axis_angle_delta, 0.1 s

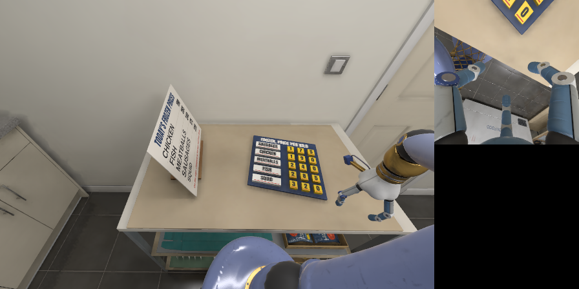R 288 -278 159, 0 -1 -100, 0 -100 1, 84, tips 0 -50 147, 43 25 147, -43 25 147. Base. Camera 21 152 681, 70 1 -71, 1 -100 0

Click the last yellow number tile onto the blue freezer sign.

done
